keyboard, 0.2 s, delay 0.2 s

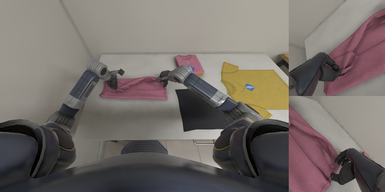R 134 556 424, 0 100 0, -26 0 97, 35, tips 15 22 124, 21 72 125, 4 72 125, -13 73 121, -28 75 109. L -202 555 388, 1 96 -28, 0 -28 -96, 0, tips 15 -41 125, 21 -47 125, 8 -50 127, -13 -47 121, -27 -49 109. Base. Head 0 60. Camera 1407, 0 87 50, 100 0 0

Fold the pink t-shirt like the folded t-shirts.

R> f1 w9 e6 x1
